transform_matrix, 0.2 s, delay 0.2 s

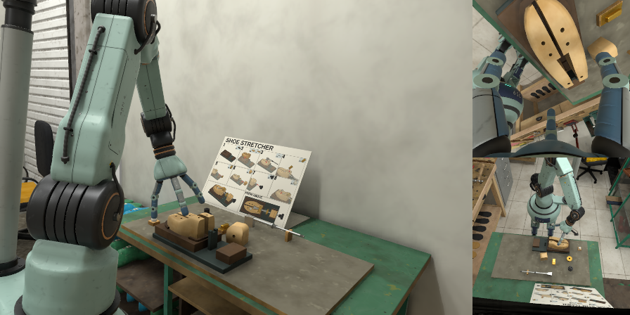R 326 149 130, 9 -34 -93, 49 -80 34, 142, tips 0 -83 146, 71 41 147, -71 41 147. Base. Camera -269 -555 465, 75 64 -20, 66 -75 5
matrix: 0.870 0.486 0.086 0.326 0.484 -0.805 -0.344 0.149 -0.098 0.341 -0.935 0.130; gripper: 0.142; thumb: 0.000 -0.083 0.146; index: 0.071 0.041 0.147; middle: -0.071 0.041 0.147
base: 0.000 0.000 0.000

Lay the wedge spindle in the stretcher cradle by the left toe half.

matrix: 0.880 0.467 0.088 0.336 0.470 -0.829 -0.303 0.144 -0.068 0.308 -0.949 0.132; gripper: 0.120; thumb: 0.000 -0.067 0.146; index: 0.057 0.033 0.146; middle: -0.057 0.033 0.146
